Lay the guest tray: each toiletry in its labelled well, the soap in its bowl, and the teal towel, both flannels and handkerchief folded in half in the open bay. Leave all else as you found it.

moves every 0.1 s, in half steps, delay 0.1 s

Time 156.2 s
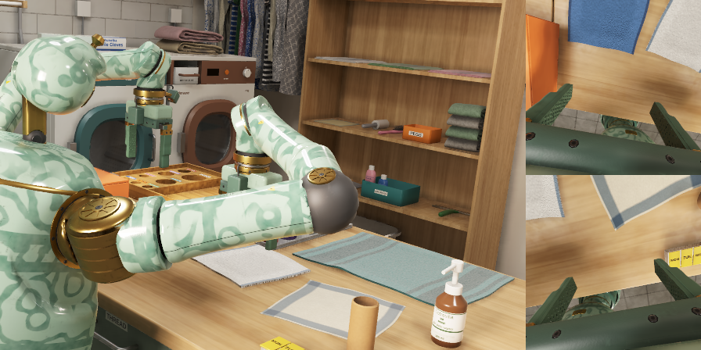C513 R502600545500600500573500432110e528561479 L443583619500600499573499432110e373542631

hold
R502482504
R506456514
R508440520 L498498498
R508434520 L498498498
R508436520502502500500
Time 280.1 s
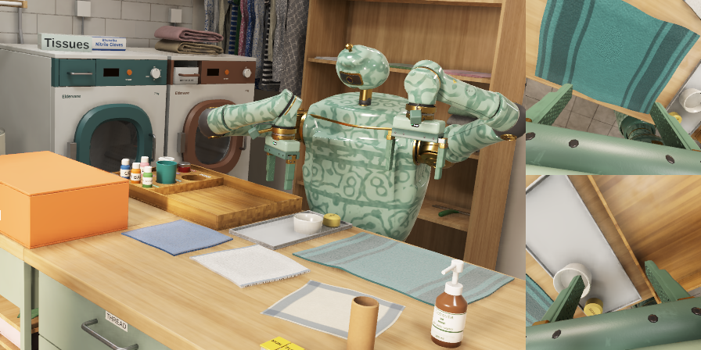C513 R523612699499600501448499586086e471578747 L597583635500600500416500554110e660550663

R574512445500478500500
R572510447498480500500e562502441
R560510456498482500500e552506454
R544508468498488498500
R522502484498494498500
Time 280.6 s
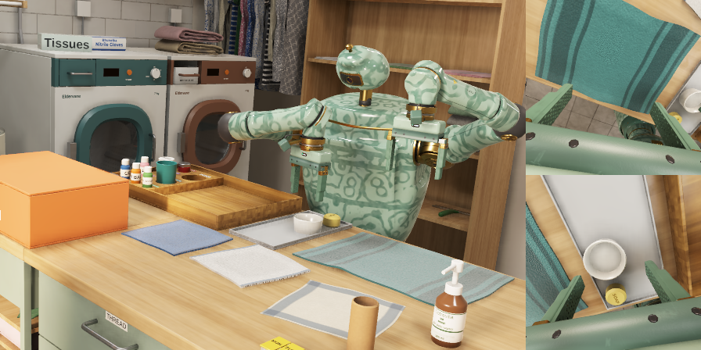C513 R541615686499600501434499575086e486578731 L597583635500600500416500554110e660550663

R508500496
hold
hold
R496510498500500500518
R494522496
R494536496
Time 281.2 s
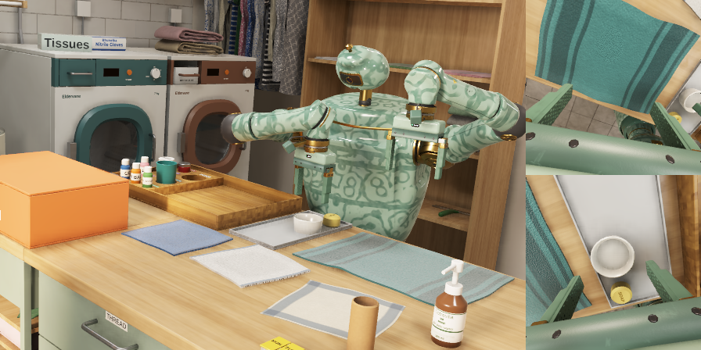C513 R543616685500600500433500574103e489578730 L597583635500600500416500554110e660550663

R496544496
R498552498
R498552500
R498546502e500536504
R500534500e502530502
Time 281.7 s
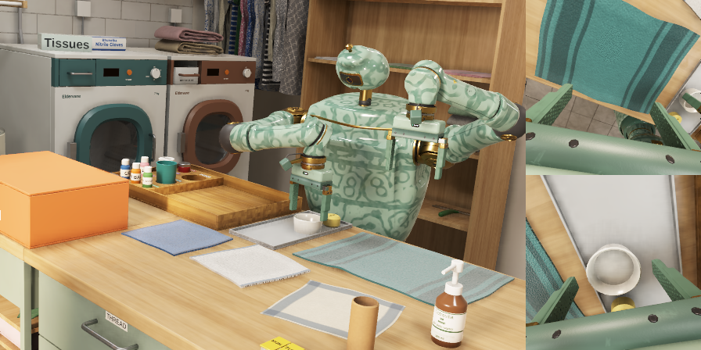C513 R542628684500600500433500574104e488586730 L597583635500600500416500554110e660550663

R502518500
hold
hold
hold
R500498502500500500496
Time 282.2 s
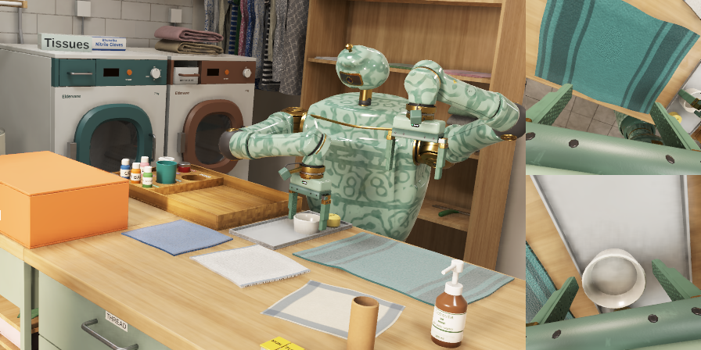C513 R542633684500600500433500574104e488590731 L597583635500600500416500554110e660550663

hold
R500500502500500500496
hold
R500498502500500500496
hold
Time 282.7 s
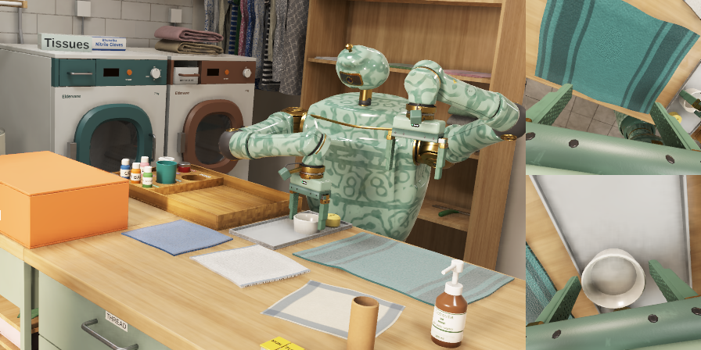C513 R542633684500600500433500574092e488590731 L597583635500600500416500554110e660550663

R500498500500500500496
hold
R502500502500500502496
hold
R500498502500500500496
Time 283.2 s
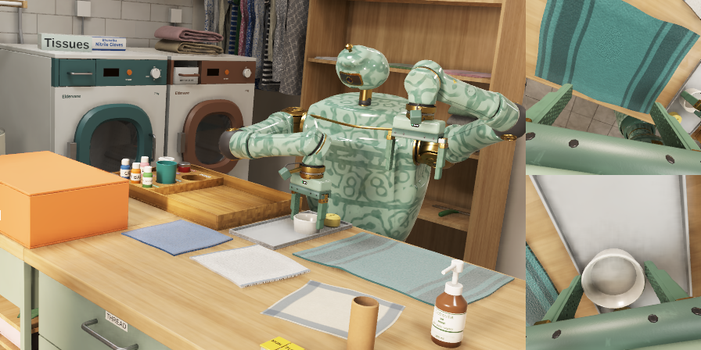C513 R542633684499600500433499574084e488589730 L597583635500600500416500554110e660550663

R500498500
R500500500500500500496
hold
R500500502500500500496
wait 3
R500480502
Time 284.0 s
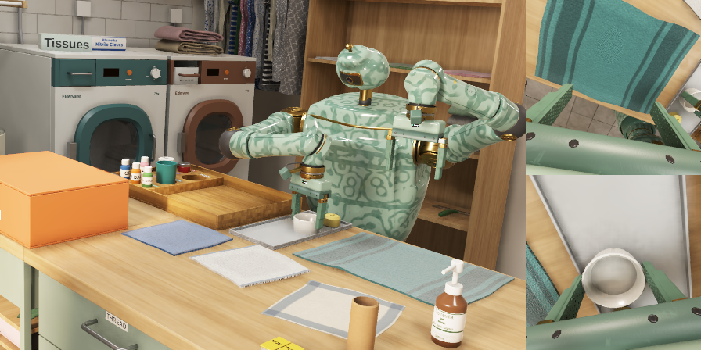C513 R542633684500600500433500574079e488589730 L597583635500600500416500554110e660550663

R500458502
R500438502498500500500
R500432504
R498444506500504500500
R496462508500508500500
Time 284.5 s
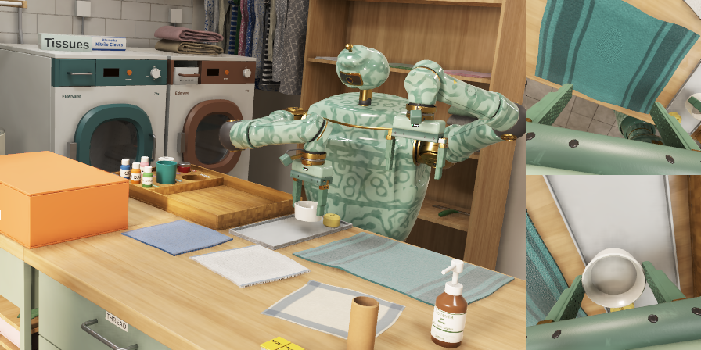C513 R542622684500600500433500574079e488582730 L597583635500600500416500554110e660550663

R486480514500516500500e488500510
R474488522500522500500
R460492534500526500500
R450492544500526500500
R440492552500526500500e444494554
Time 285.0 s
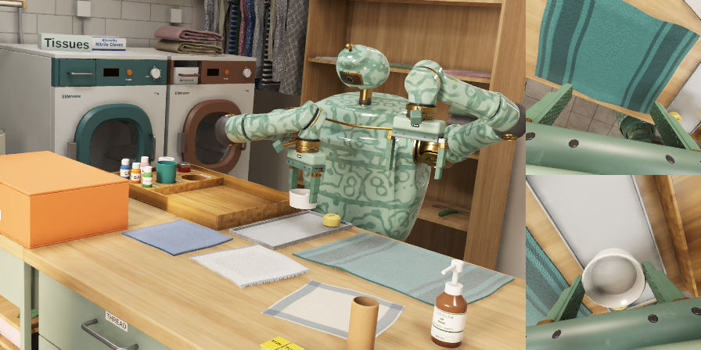C513 R536616689500600500445500583079e483580734 L597583635500600500416500554110e660550663

R432492559500526500500
R423494565500526500500
R419496571502526498500
R417496573502526500500
R415496575502528500500
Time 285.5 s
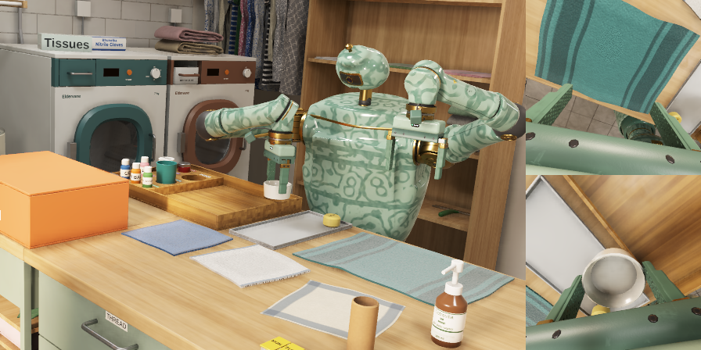C513 R518615704500600499466501594079e467580752 L597583635500600500416500554110e660550663

R415496577500528500500e457508608
R419498577500526500500
R425498573502526500500
R431498571502526500500
R437498571502526500500
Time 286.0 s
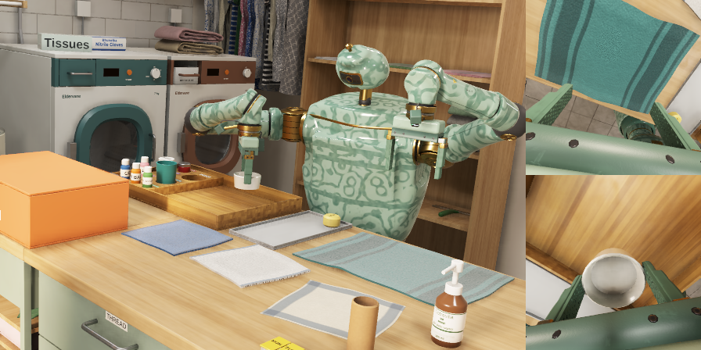C513 R497615723501600499490501600079e457582780 L597583635500600500416500554110e660550663

R441500574500526500500
R443500576500528500500
R443500580500528500500
R447500582502526500500
R447500584502526500500
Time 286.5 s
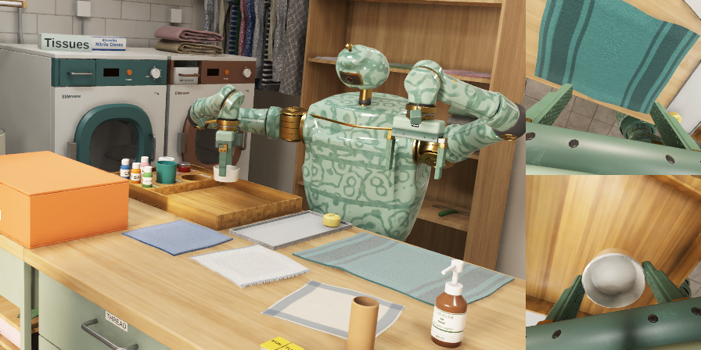C513 R481615743501600499515501599079e457581809 L597583635500600500416500554110e660550663

R449500586500526500500
R451500584500526500500
R455500580500526500500
R457502576502528500500
R461502570502528500500
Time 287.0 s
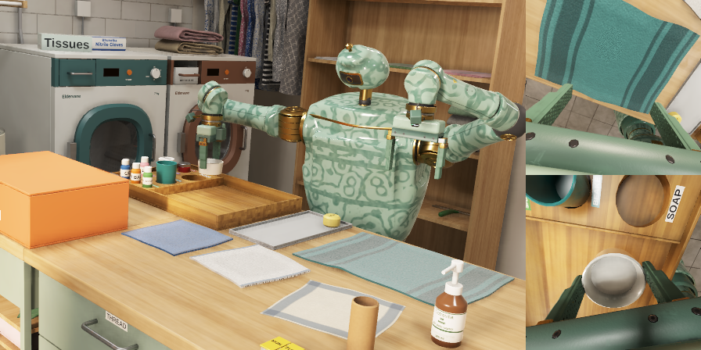C513 R468615765501600499538501593079e468577836 L597583635500600500416500554110e660550663

R463502566500526502500
R470504556500522502500
R472508548500520500500
R476518540500514500500
R480528534500510500500
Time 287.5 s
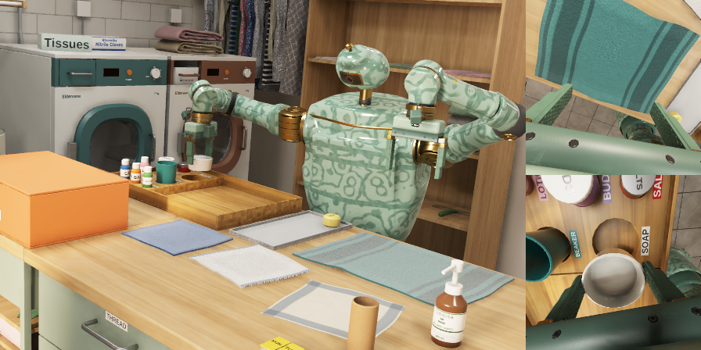C513 R458617780500600499557500582079e479574849 L597583635500600500416500554110e660550663

R486528526500506500500
R492522518502504500500
R498512508
hold
hold
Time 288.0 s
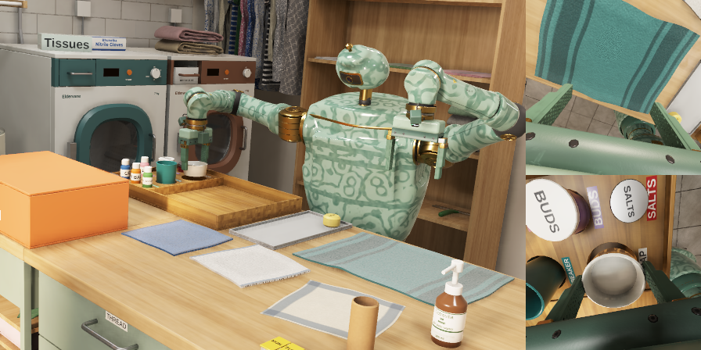C513 R455623786500600500562500579079e483574853 L597583635500600500416500554110e660550663

hold
R498500500
R496502498
R498504498
R500504500
R500506502
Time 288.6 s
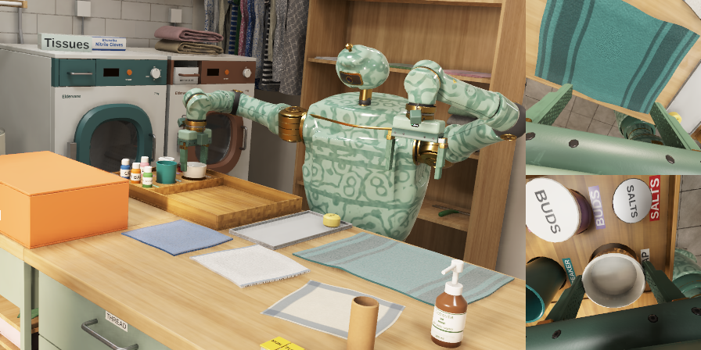C513 R454624786500600500562500579079e483574853 L597583635500600500416500554110e660550663

R500508500
R500510500
R502512500
R502516502
R502516502
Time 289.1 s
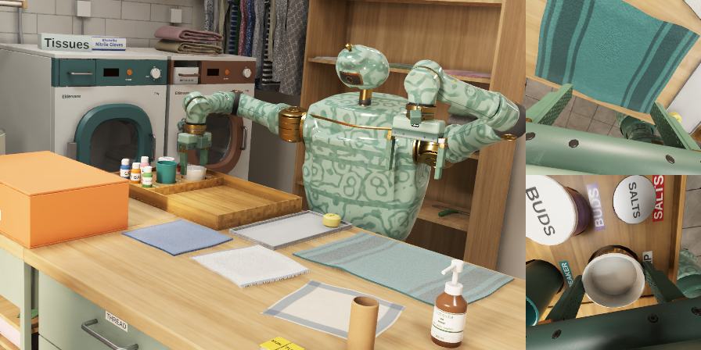C513 R454627786500600500561500579079e483574853 L597583635500600500416500554110e660550663

R500516500
R500514500
R500508500
hold
R500502500498500500500
hold
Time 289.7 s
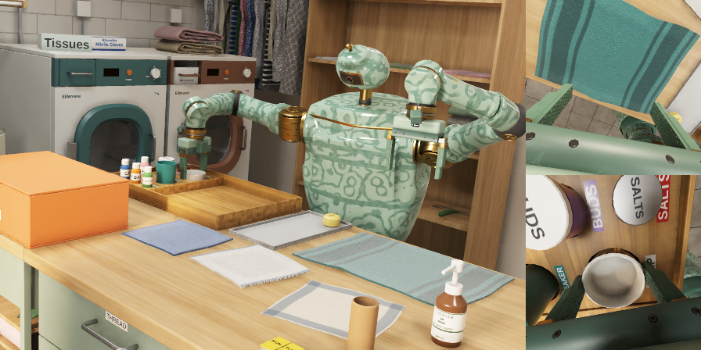C513 R454631786500600500561499579079e483575853 L597583635500600500416500554110e660550663

hold
R500502500498500500516
hold
hold
hold
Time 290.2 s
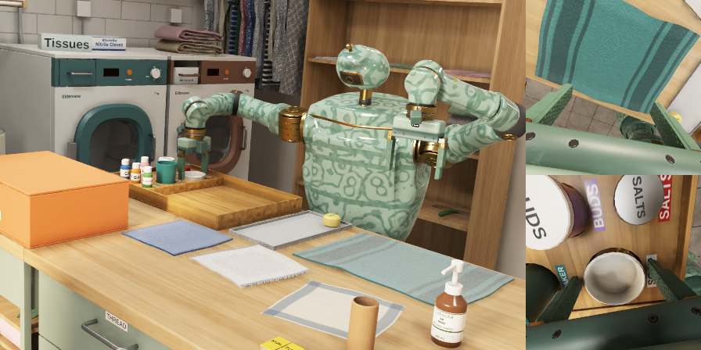C513 R454631786501600500562500579095e483575853 L597583635500600500416500554110e660550663

hold
hold
R504480502e504504504
R504456504500500502500e502500500
R502434502e500494500
R502424502e496488494
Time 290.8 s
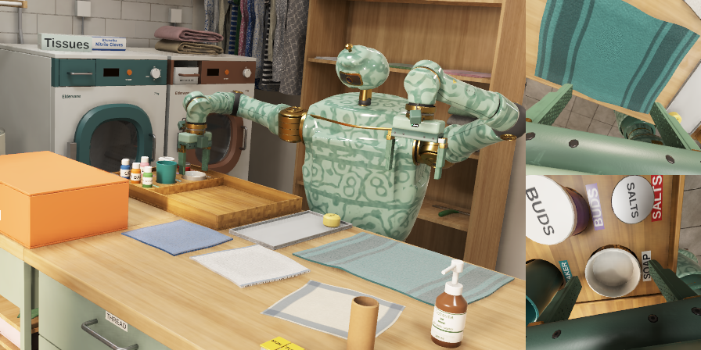C513 R455625786500600500562500579095e483575853 L597583635500600500416500554110e660550663

R502438502
R502456500500496500500
R508476492500486500500
R516488480500478500500
R528494466500474500500
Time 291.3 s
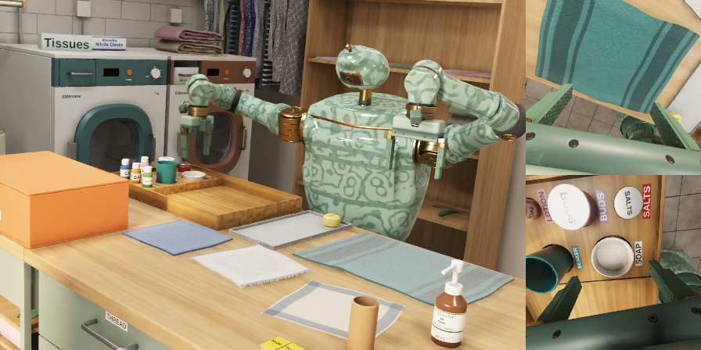C513 R456613785500600500556500583095e482572852 L597583635500600500416500554110e660550663

R536494454500474500500
R548494442500474500500
R555494436500474500500
R561496426500474500500
R567496421500474500500
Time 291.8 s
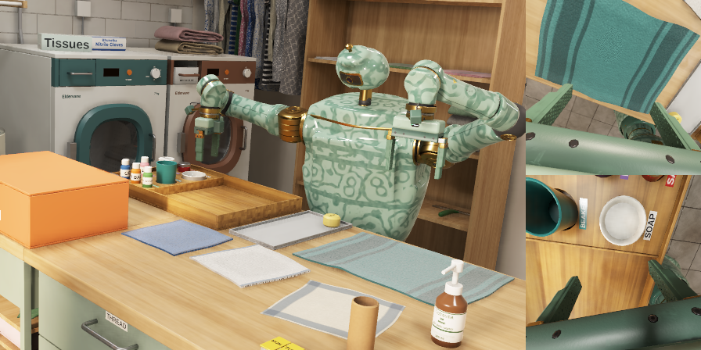C513 R467611771499600500535500594095e474573843 L597583635500600500416500554110e660550663

R571498417500474500500
R571498417500474500500e441532378
R571498417500474498500
R571496419500474498500
R569498421500474500500
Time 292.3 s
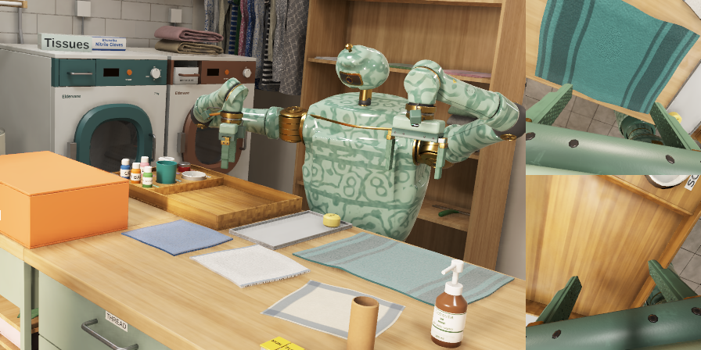C513 R486611749499600500512500599095e458581814 L597583635500600500416500554110e660550663

R563498427498474500500
R561500434498476500500e501494398
R558500440498480498500
R560500442500482498500
R560502444500484500500
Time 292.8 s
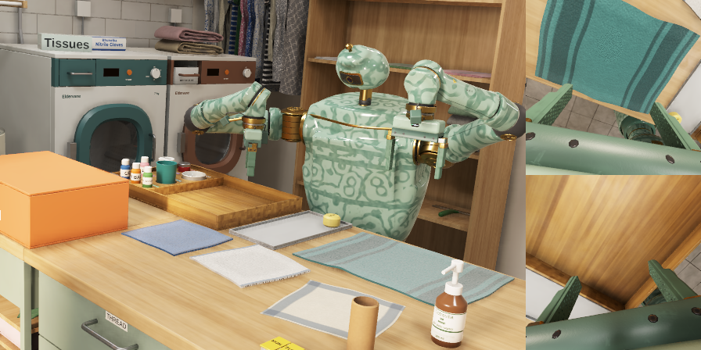C513 R502611731499600500491500600095e456581783 L597583635500600500416500554110e660550663

R564504449498482500500e523492416
R566504453498482498500e529492420
R568506455498484498500
R570506455500484500500
R572508459500482500500
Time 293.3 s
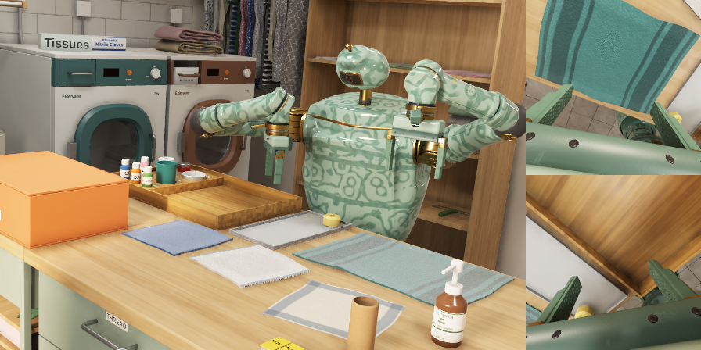C513 R519612718499600500476500597095e463580760 L597583635500600500416500554110e660550663

R574508461498482500500
R576510463498482498500
R576510463500484498500e557508432
R578512465500484500500e559510436
R580512465498482500500e562508441
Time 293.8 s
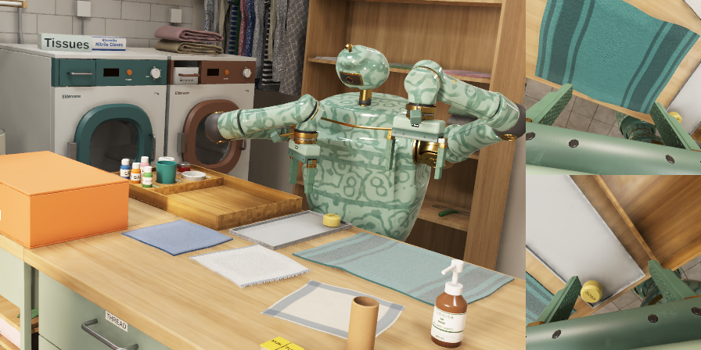C513 R539615707499600501461499592095e476580741 L597583635500600500416500554110e660550663

R580512467498482498500
R576512469500484498500
R564510475500486500500
R546508482498490500500
R524504492
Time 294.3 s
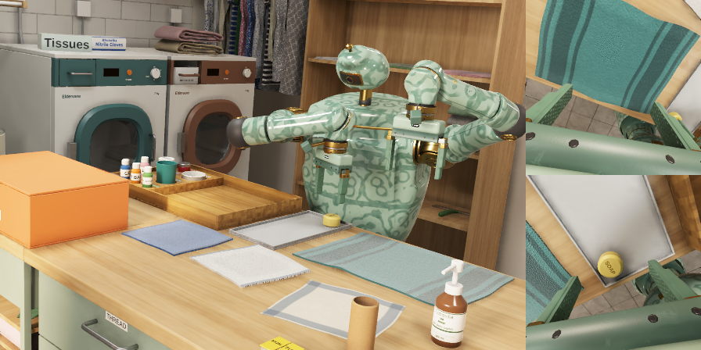C513 R558618699499600501448499585095e493580727 L597583635500600500416500554110e660550663

R508502498
hold
hold
R498508504500498500496
R496520506500498498500
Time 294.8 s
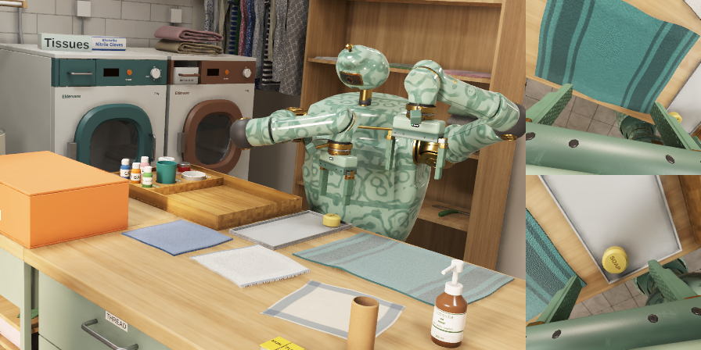C513 R560619698499600500447500585093e496580725 L597583635500600500416500554110e660550663

R496534506500500498496
R498544504e494540504
R500550502500500500496e498542504
R500552502e498538506
R500546502500500500496e498530506
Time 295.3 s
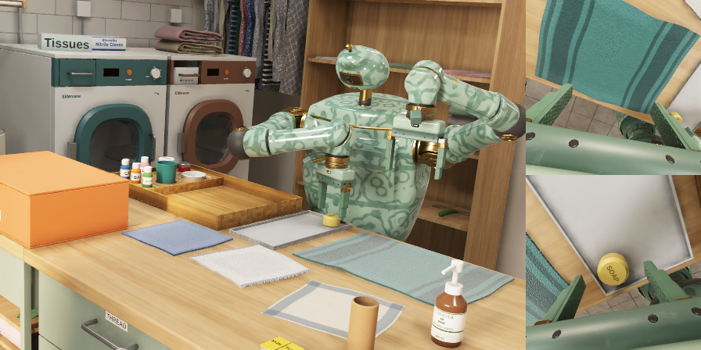C513 R560629699500600500447500585083e494588726 L597583635500600500416500554110e660550663

R500534502e498524504
R500518500500500500496
hold
R500500500500500500496
hold
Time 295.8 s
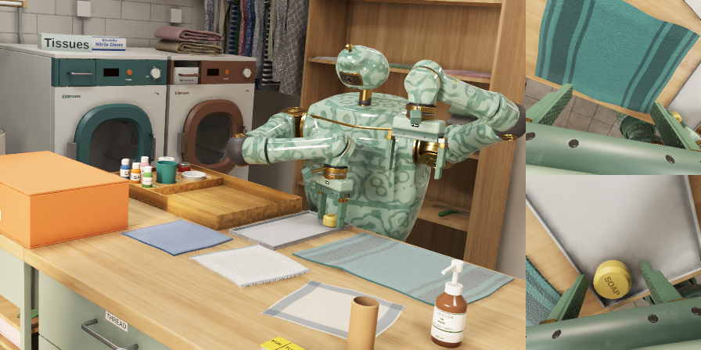C513 R560635699500600500447500585071e494593727 L597583635500600500416500554110e660550663

R500500500500500500497
hold
R500500502500500500497
hold
R500500502500500500497
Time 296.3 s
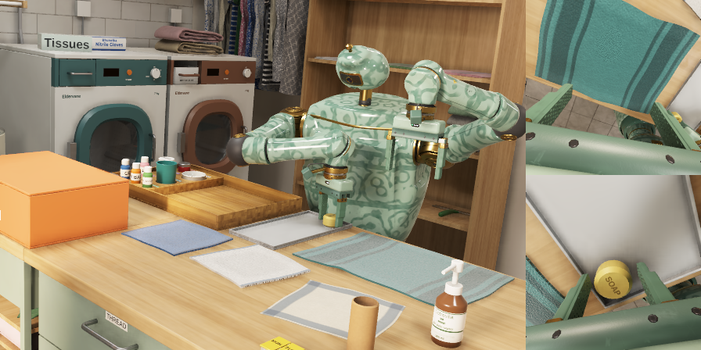C513 R560635699501600500447501585065e494593727 L597583635500600500416500554110e660550663

hold
R500500502500500500497
hold
R500500502502500502497
hold
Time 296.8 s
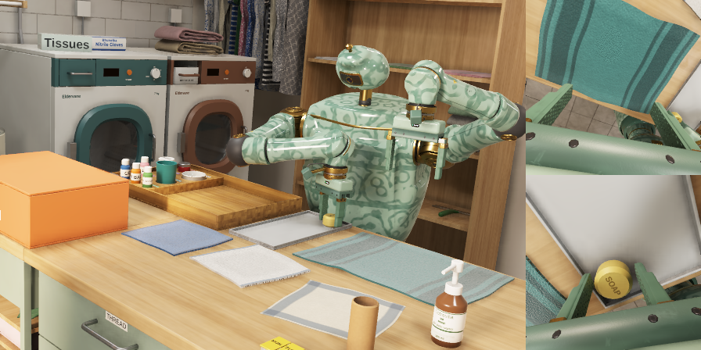C513 R560635699501600500447501585056e494593727 L597583635500600500416500554110e660550663

R500500500500500500497
hold
R500500500500500500497
hold
R500500502500500500497
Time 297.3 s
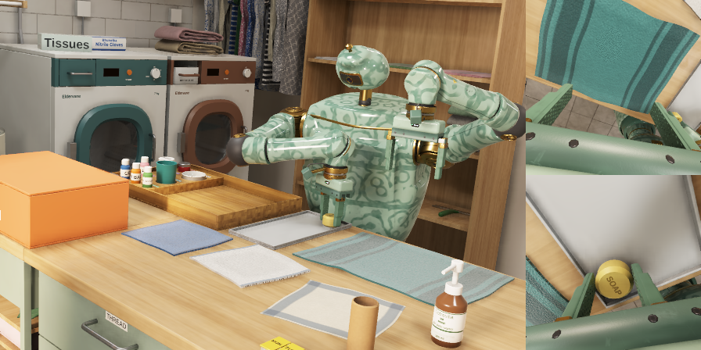C513 R560635699500600500447500584050e494593727 L597583635500600500416500554110e660550663

hold
R500500500500500500497
hold
hold
hold
R500480502
